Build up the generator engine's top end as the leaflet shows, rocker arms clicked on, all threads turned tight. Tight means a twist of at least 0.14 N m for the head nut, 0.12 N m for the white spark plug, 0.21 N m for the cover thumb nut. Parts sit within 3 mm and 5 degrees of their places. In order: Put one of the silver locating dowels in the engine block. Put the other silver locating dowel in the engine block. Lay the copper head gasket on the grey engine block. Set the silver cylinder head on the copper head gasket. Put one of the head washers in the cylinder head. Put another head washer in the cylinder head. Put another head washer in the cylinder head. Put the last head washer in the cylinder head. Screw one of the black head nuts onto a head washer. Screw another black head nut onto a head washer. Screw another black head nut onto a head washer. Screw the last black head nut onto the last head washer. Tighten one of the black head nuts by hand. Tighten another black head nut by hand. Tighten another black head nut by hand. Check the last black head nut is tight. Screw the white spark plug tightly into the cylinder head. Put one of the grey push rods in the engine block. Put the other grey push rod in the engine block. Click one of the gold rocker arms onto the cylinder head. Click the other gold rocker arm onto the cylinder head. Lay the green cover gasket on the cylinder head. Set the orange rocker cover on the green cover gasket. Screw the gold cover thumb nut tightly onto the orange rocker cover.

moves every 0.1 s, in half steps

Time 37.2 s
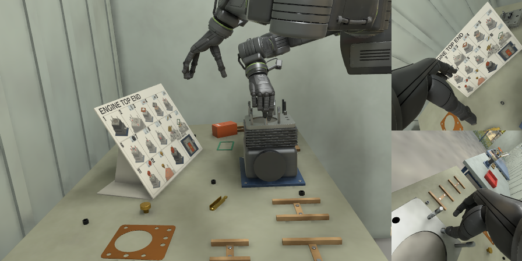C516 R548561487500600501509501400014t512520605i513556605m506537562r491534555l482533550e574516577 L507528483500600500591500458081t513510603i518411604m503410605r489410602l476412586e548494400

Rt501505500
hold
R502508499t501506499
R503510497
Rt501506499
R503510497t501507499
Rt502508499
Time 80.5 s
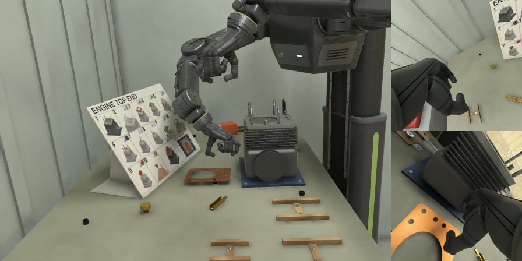C516 R515595500500600492599499487031t513509591i513570591m505537562r491534555l482533550e500520570 L513528437500600500596500526014t514479591i514442591m505463563r492467556l482467550e598495400

R501514502499500502500
R501532502
R499552502
R499562502497500503500
R499560502
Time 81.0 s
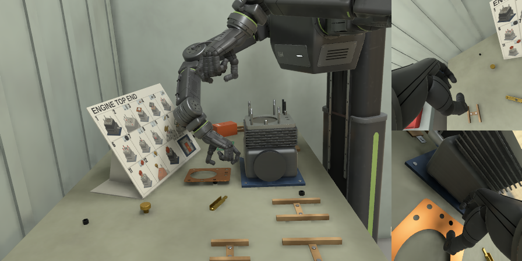C516 R515603500499600491599500487031t513509591i513570591m505537562r491534555l482533550e502524569 L513528437500600500596500526014t514479591i514442591m505463563r492467556l482467550e598495400

R499550502
R501538504499498502500
R501530504
R501518502
hold
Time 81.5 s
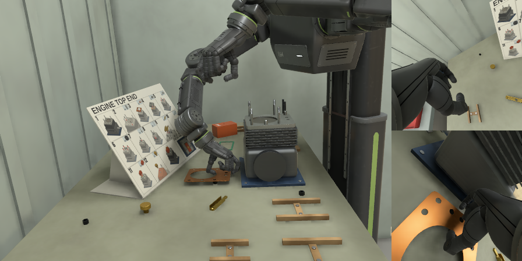C516 R515610500498600491599501488031t513509591i513570591m505537562r491534555l482533550e505529567 L513528437500600500596500526014t514479591i514442591m505463563r492467556l482467550e598495400

hold
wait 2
Rt500505500i500495500
hold
Ri501495500
Rt501504500i501495500
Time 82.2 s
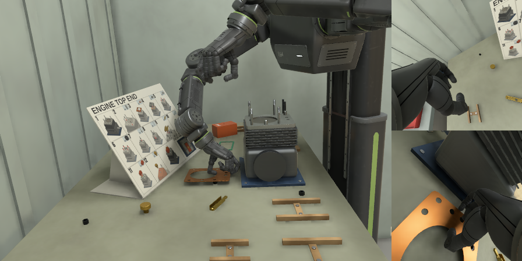C516 R515610500498600491599501488024t513514591i513565592m505537562r491534555l482533550e505529567 L513528437500600500596500526014t514479591i514442591m505463563r492467556l482467550e598495400

Rt500501500i500499500
Rt500503499i500496499m500500499r500500499l500500499
Rm500500498
Rt500504499i501495499r500500498l501500498
Rm500500498
hold
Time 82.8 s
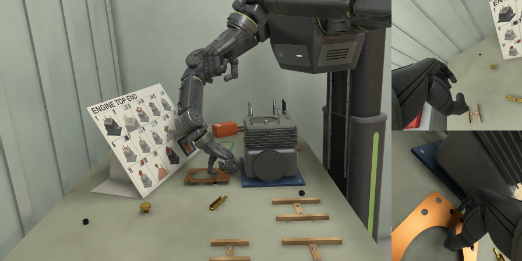C516 R515610500498600491599501488024t513514591i513564591m505537561r491534554l482533549e505529567 L513528437500600500596500526014t514479591i514442591m505463563r492467556l482467550e598495400

Rr500500499
hold
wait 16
R501492502
R501486502
R501480502
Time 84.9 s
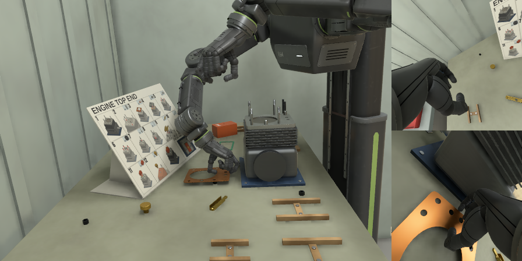C516 R515609500498600491599501488021t513516590i514562591m505537560r491534553l482533548e504529567 L513528437500600500596500526014t514479591i514442591m505463563r492467556l482467550e598495400

R501476502t501505499i501494499m500500499l500500499
R501476502t501505499i501495499r500501499
R501476502t501499501i500499501m500500503r500500503l500500502
Rt500502501i500496501
Rt500502501i500496501
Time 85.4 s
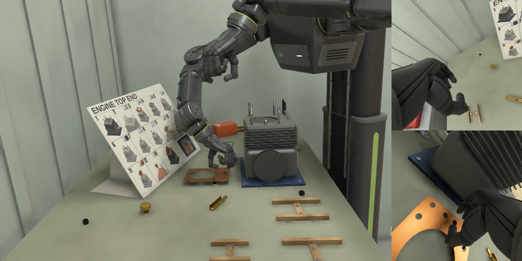C516 R515605501498600491599501488014t514520591i515556591m505537562r492534555l482533549e503526569 L513528437500600500596500526014t514479591i514442591m505463563r492467556l482467550e598495400

Rt500504500l500500501
Rt500504500i500495500
Rt500504500i500495500
Ri501495500
Rt501503500i501495500
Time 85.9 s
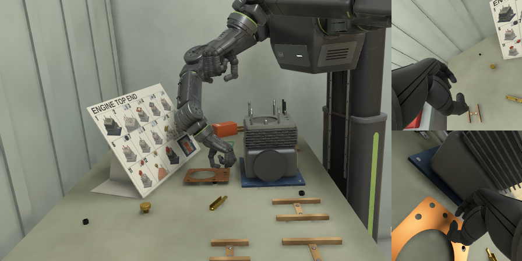C516 R515605501498600491599501488005t514525591i515549592m505537562r492534556l482533550e503526569 L513528437500600500596500526014t514479591i514442591m505463563r492467556l482467550e598495400

Rt501503500i501495500
Rt500503500i500495500
Rt500503500i500496500
Rt500504500
Rt500497500i499509500
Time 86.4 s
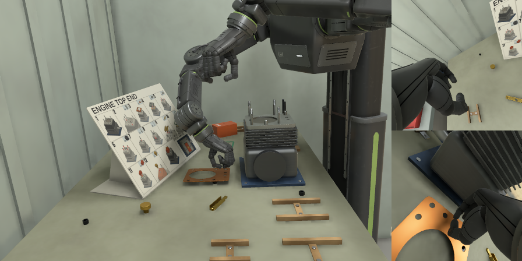C516 R515605501498600491599501488000t515530591i516543592m505537562r492534556l482533550e503526569 L513528437500600500596500526014t514479591i514442591m505463563r492467556l482467550e598495400

Rt499491500i498516500
Rt499485500i498520500
Rt497484500i498518499
Rt498488500
hold
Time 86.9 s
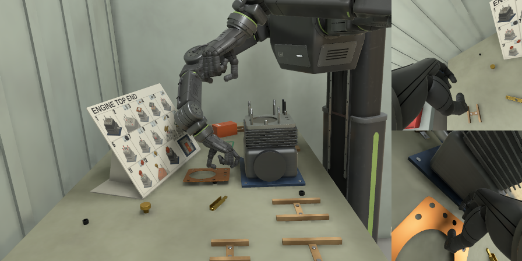C516 R515605501498600491599501488029t512511591i513568591m505537562r492534556l482533550e503526569 L513528437500600500596500526014t514479591i514442591m505463563r492467556l482467550e598495400

Rt500497500
hold
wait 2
R499508502
R497518503
R495524503
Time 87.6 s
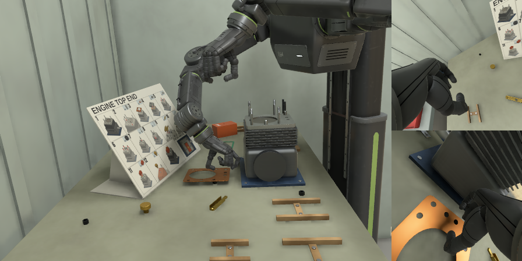C516 R515607501498600491599501488031t512509591i513569591m505537562r492534556l482533550e503527568 L513528437500600500596500526014t514479591i514442591m505463563r492467556l482467550e598495400

R495526503
R498524501
R499522502
hold
R501506502500498500500
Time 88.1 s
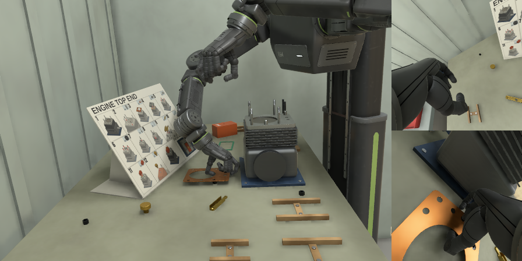C516 R514611501498600491599501488031t512509591i513569591m505537562r492534556l482533550e505530567 L513528437500600500596500526014t514479591i514442591m505463563r492467556l482467550e598495400

R502502501
hold
hold
hold
Rt501502499i500497500
Rt501504499i500495500
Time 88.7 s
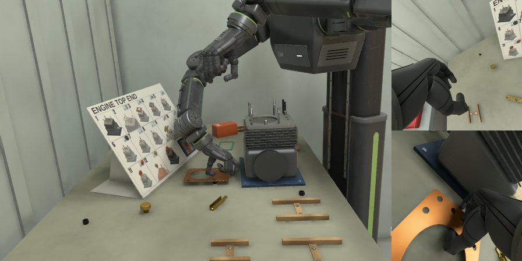C516 R514611500499600491599500489029t513510591i513568591m505537562r492534556l482533550e505531566 L513528437500600500596500526014t514479591i514442591m505463563r492467556l482467550e598495400

hold
Rt500505500i500500501
Rt500502500i500498500
Rt500507499i501492498m500500498r500500498l500500498
Rt501512498i502486496m500500497l501500498
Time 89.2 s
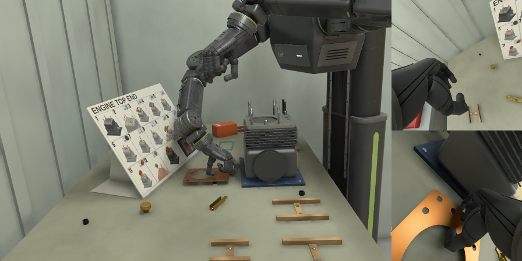C516 R514611500499600491599500489025t513513591i513565591m505537561r492534555l482533549e505530566 L513528437500600500596500526014t514479591i514442591m505463563r492467556l482467550e598495400

Rt501513497i502486495r500500497
Rt501514497i502486495m500500497l501501498
Rr500500498
Rm500500497r500500498l500500498
Rr500500498l500500498
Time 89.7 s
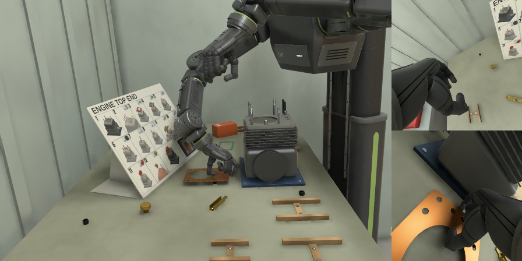C516 R514611500498600491599501489024t513514590i513564591m505537557r492534551l482533546e505530566 L513528437500600500596500526014t514479591i514442591m505463563r492467556l482467550e598495400

hold
Rm500500498r500500498l500500498
Rt502512497i502488497m500500498r500500498
hold
Rt502512498m500501498r500501499l500501499
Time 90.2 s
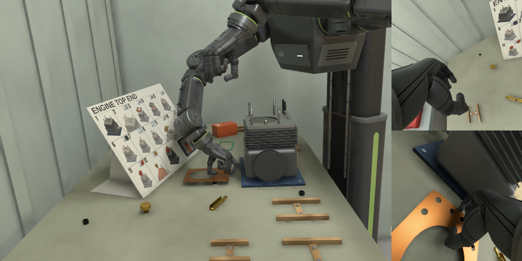C516 R514610500498600491599501489021t513516589i514562590m505537555r492534549l482533544e505530566 L513528437500600500596500526014t514479591i514442591m505463563r492467556l482467550e598495400

Ri502487497r500501499
R501504504t501513497i502486496
R501498504
R501492502
R501484502t502514496r500501499l500501499
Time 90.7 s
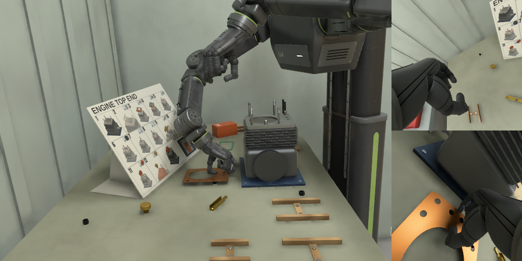C516 R514610501498600491599501489019t513517590i514560591m505538553r492535548l482534543e505530567 L513528437500600500596500526014t514479591i514442591m505463563r492467556l482467550e598495400

R501478502
R501474502t502514496i502487495
R501476502
R502482501
R502488501
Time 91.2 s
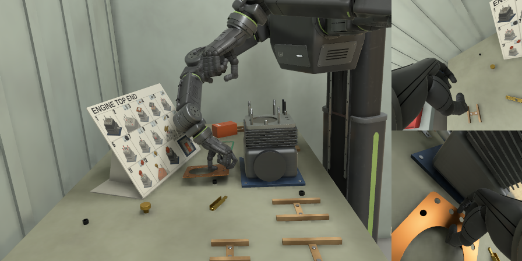C516 R514606501499600491599500489014t513520591i514557590m505538553r492535547l482535543e504528568 L513528437500600500596500526014t514479591i514442591m505463563r492467556l482467550e598495400

Rt502514495i502488496r499501500
R501496502
Rt501509496i501495500
Rt501508495i501496500
R501496502t501508495i501495500
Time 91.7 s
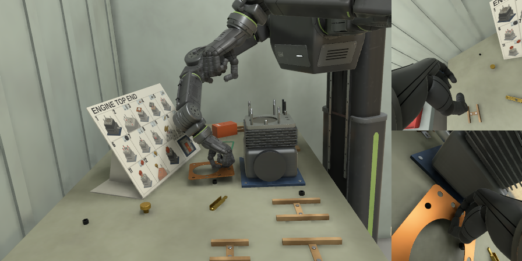C516 R514606501499600491599500489000t516533588i517544586m505538553r491536547l481535542e504528568 L513528437500600500596500526014t514479591i514442591m505463563r492467556l482467550e598495400

R499486502t500509495i500495499
R499474502t500510495i500494499e493482504
R498462501i501493499e490474507
R497454503t501510494e487472509
R497454503t501511494i501492497e489474509
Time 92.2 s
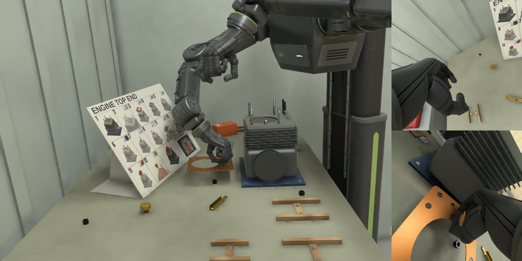C516 R514600501498600491599501489000t515534590i516542589m505538553r491536547l481535542e502524569 L513528437500600500596500526014t514479591i514442591m505463563r492467556l482467550e598495400

R497458503t502512493i502491496e492478508
R499472502e495484505
R499484502t502513492i502490494e498492501
Re499496498
Rt501514492i502490494
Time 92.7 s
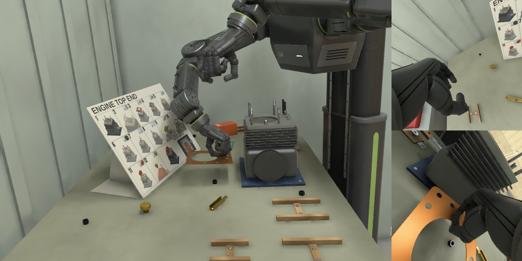C516 R513596501499600491599500489000t515534590i516542590m505538553r491536547l481535542e501521571 L513528437500600500596500526014t514479591i514442591m505463563r492467556l482467550e598495400

hold
Rt502514491
R501496502i502489493
R501488502
R501474502
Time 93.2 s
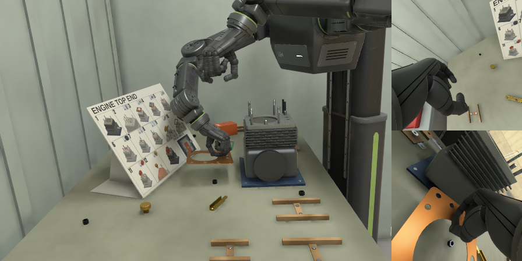C516 R513595501499600491599500489000t515535591i516542591m505538553r491536547l481535542e501521571 L513528437500600500596500526014t514479591i514442591m505463563r492467556l482467550e598495400

R501456502t502514491
R501440502
R503426503
R501416502e488456513
R501412502e488450513
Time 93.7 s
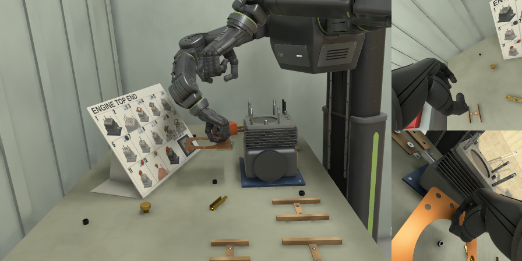C516 R513582501498600491599501489000t515535591i516542591m505538553r491536547l481535542e499515573 L513528437500600500596500526014t514479591i514442591m505463563r492467556l482467550e598495400

R502410501e489448509
R502410501e491450510
R501408502e493452510
R501410502e493436509
R501410502e495430505
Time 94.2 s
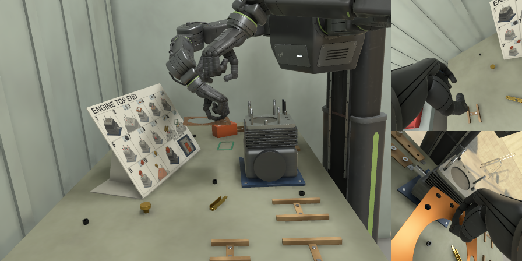C516 R513564501498600491599501489000t515535591i516542591m505538553r491536547l481535542e497504576 L513528437500600500596500526014t514479591i514442591m505463563r492467556l482467550e598495400

R510412503e497436503
R518416501501502498500e499450504
R537428500e500462506
R556442499501504496500e501468504
R573462499e501476496
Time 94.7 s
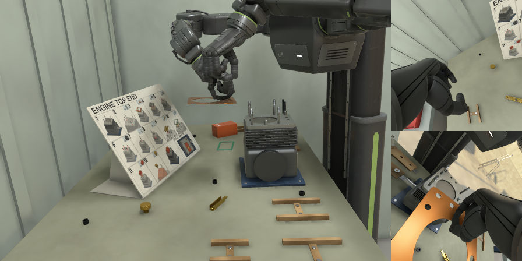C516 R519550500499600491599500487000t515535591i516542591m505538553r491536547l481535542e497494577 L513528437500600500596500526014t514479591i514442591m505463563r492467556l482467550e598495400

R582478498503504497500e501484490
R588490497504504495500e500496492
R588496497e500506485
R590498498501504496500e500506484
R590500498501504496500e500500484
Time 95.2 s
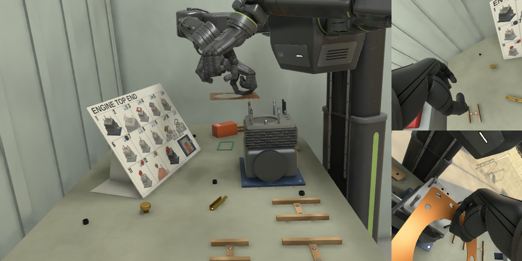C516 R536548499501600493599498485000t515535591i516542591m505538553r491536547l481535542e497492575 L513528437500600500596500526014t514479591i514442591m505463563r492467556l482467550e598495400

R590506498502504494500e501500473
R587514499502504494500
R581518500501504496500
R575522500501504496500
R560518500
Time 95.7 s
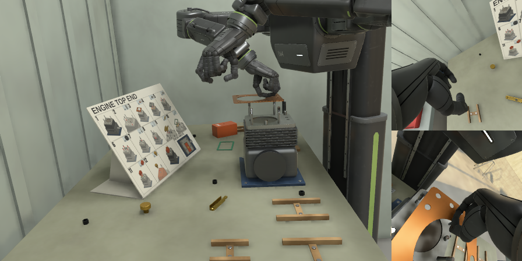C516 R552552499504600494598495482000t515535591i516542591m505538553r491536547l481535542e497492569 L513528437500600500596500526014t514479591i514442591m505463563r492467556l482467550e598495400

R546514500501502498500
R527508501501502498500
hold
R506500502
hold
hold
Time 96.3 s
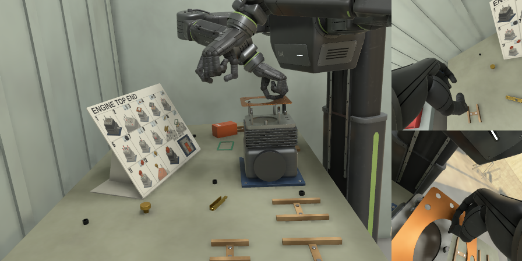C516 R557553499505600495598494481000t515535591i516542591m505538553r491536547l481535542e498494566 L513528437500600500596500526014t514479591i514442591m505463563r492467556l482467550e598495400

hold
R511498513
R519500522500502500500e500490506
R522506525
R519510522
R512508516
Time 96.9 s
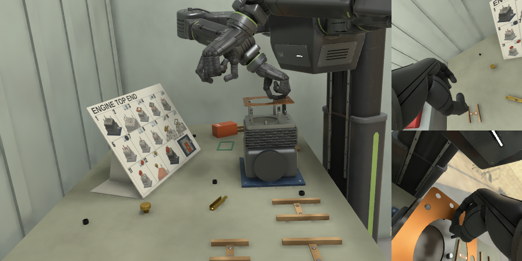C516 R560554502505600495598494480000t515535591i516542591m505538553r491536547l481535542e497493567 L513528437500600500596500526014t514479591i514442591m505463563r492467556l482467550e598495400

R508504508
hold
hold
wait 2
R501500502
R501506502
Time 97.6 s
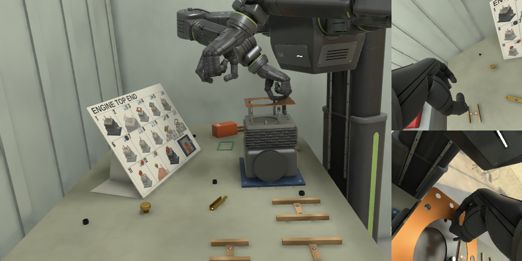C516 R560555502505600495598494480000t515535591i516542591m505538553r491536547l481535542e497493567 L513528437500600500596500526014t514479591i514442591m505463563r492467556l482467550e598495400

R501510502
R501512502
R501514502
R501514502
R501514502
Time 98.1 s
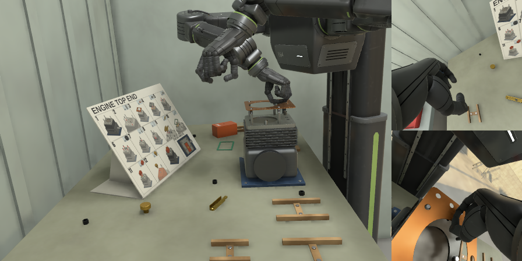C516 R560558502505600495598494480000t515535591i516542591m505538553r491536547l481535542e497494567 L513528437500600500596500526014t514479591i514442591m505463563r492467556l482467550e598495400

R501512502
R501512502
R501514502
R501514502
R501514502
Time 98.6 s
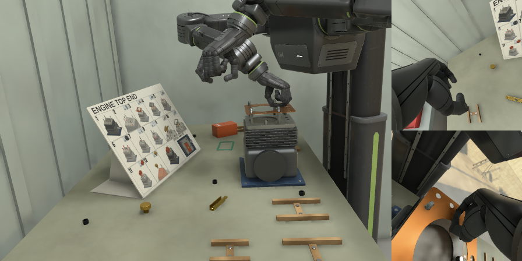C516 R560561502505600495598494480000t515535591i516542591m505538553r491536547l481535542e497496566 L513528437500600500596500526014t514479591i514442591m505463563r492467556l482467550e598495400

R501514502
R501514502
R501514502e502502492
R501512502e502500492
R501512502e502502494
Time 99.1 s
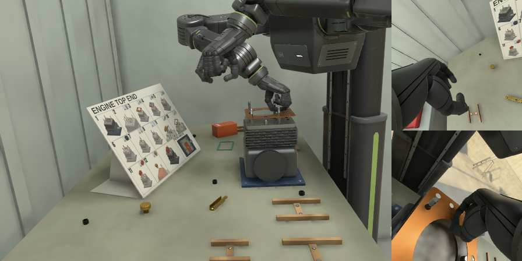C516 R560564502505600495598494480000t515535591i516542591m505538553r491536547l481535542e498498566 L513528437500600500596500526014t514479591i514442591m505463563r492467556l482467550e598495400

R501514502
R501514502
R501514502
R501514502
R501514502
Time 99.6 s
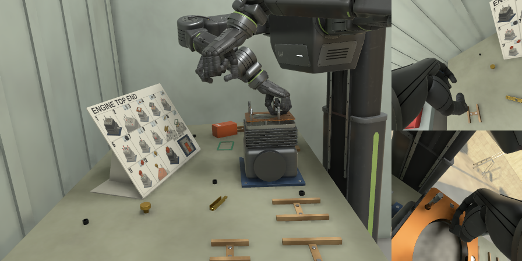C516 R560567502505600495598494480000t515535591i516542591m505538553r491536547l481535542e498499565 L513528437500600500596500526014t514479591i514442591m505463563r492467556l482467550e598495400

R501512502i502488492
hold
R501498502
hold
hold
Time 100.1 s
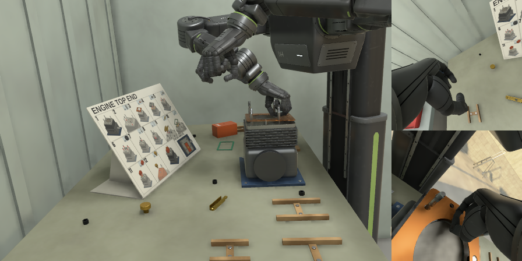C516 R560567503505600495598494480000t515535591i516542591m505538553r491536547l481535542e498500565 L513528437500600500596500526014t514479591i514442591m505463563r492467556l482467550e598495400

hold
hold
hold
R501488502
R501476502
R501456502
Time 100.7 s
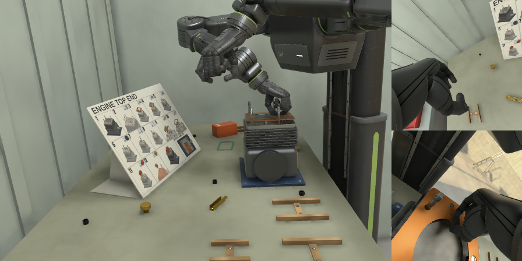C516 R560566503505600495598494480000t515535591i516542591m505538553r491536547l481535542e498499566 L513528437500600500596500526014t514479591i514442591m505463563r492467556l482467550e598495400

R501440502
R503428503
R503422503502500501500e500454508
R507428506e503456505
R510440509e503460505
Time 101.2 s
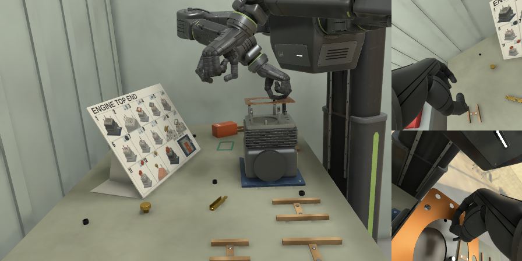C516 R560553503505600495598495480000t515535591i517542591m505538553r491536547l481535542e497492567 L513528437500600500596500526014t514479591i514442591m505463563r492467556l482467550e598495400

R513460512
R517478513
R517500515
R515516513
R511526511
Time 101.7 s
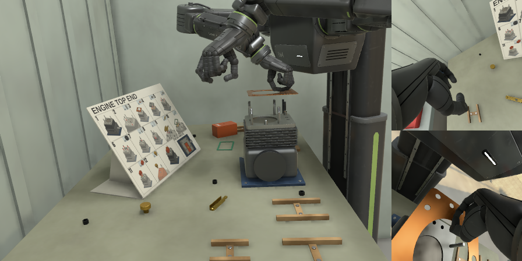C516 R563549505505600495598495480000t515535591i517542591m505538553r491536547l481535542e498488568 L513528437500600500596500526014t514479591i514442591m505463563r492467556l482467550e598495400

R508526508
R507520506
hold
hold
hold
